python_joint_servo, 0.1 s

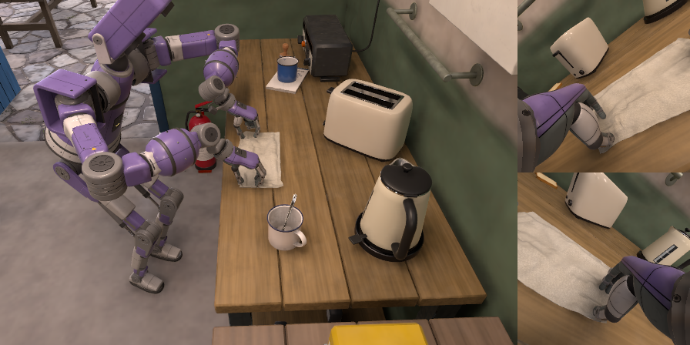R joints 115 46 -88 109 52 -59 52, 581 -95 878, 8 3 -100, 93 35 9, 33, tips 15 21 124, 21 69 126, 4 69 126, -13 70 122. L joints 126 43 -103 128 46 -92 108, 499 131 877, 8 3 -100, -94 -34 -9, 19, tips 15 -22 124, 15 -69 125, 6 -43 74, -10 -40 66. Torso joints 341. Camera 905 -933 1691, -25 71 -66, 95 32 -2
right.servo_j([2.004, 0.798, -1.538, 1.902, 0.908, -1.032, 0.911])
right.gripper.move(0.033)
right.move_thumb(0.015, 0.021, 0.124)
right.move_index(0.021, 0.069, 0.126)
right.move_middle(0.004, 0.069, 0.126)
right.move_ring(-0.013, 0.070, 0.122)
left.servo_j([2.205, 0.749, -1.803, 2.237, 0.795, -1.611, 1.885])
left.gripper.move(0.019)
left.move_thumb(0.015, -0.022, 0.124)
left.move_index(0.015, -0.069, 0.125)
left.move_middle(0.006, -0.043, 0.074)
left.move_ring(-0.010, -0.040, 0.066)
torso.move(0.341)

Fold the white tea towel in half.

right.servo_j([1.998, 0.790, -1.541, 1.890, 0.904, -1.028, 0.910])
right.gripper.move(0.049)
right.move_thumb(0.015, 0.008, 0.124)
right.move_index(0.021, 0.072, 0.125)
right.move_middle(0.004, 0.072, 0.125)
right.move_ring(-0.013, 0.073, 0.122)
left.servo_j([2.199, 0.750, -1.806, 2.226, 0.787, -1.601, 1.879])
left.gripper.move(0.031)
left.move_thumb(0.016, -0.012, 0.125)
left.move_index(0.015, -0.072, 0.126)
